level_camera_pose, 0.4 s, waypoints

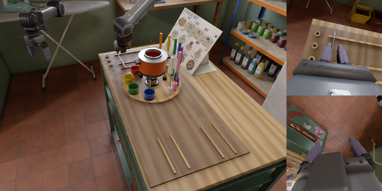R -595 612 1059, 0 100 0, -95 0 30, 94. L -148 652 1193, -23 73 64, 94 -1 34, 22. Base. Camera 735, 0 65 76, 100 0 0
R351653515500600500405500530094 L463663548477573564594499534022 B500500500

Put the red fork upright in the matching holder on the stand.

L462675549477573564594500534022
